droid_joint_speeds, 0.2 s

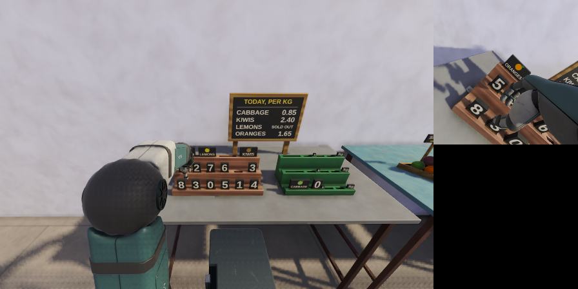R joints 90 9 109 19 0, 81 -554 134, 0 -11 -99, 1 -99 11, 32, tips 15 23 125, 24 70 125, 6 70 125. Torso joints 491. Base. Head -90 28. Camera -58 82 630, 0 -88 -47, -100 0 0

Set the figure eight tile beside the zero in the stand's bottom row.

[-0.01, 0.00, 0.00, 0.00, 0.00, 0.66, 0.000, 0.000, 0.000, 0.000, 0.000, 0.000, 0.000, 0.000, 0.000, 0.000, 0.066, 0.000, 0.00, 0.00, 0.00]
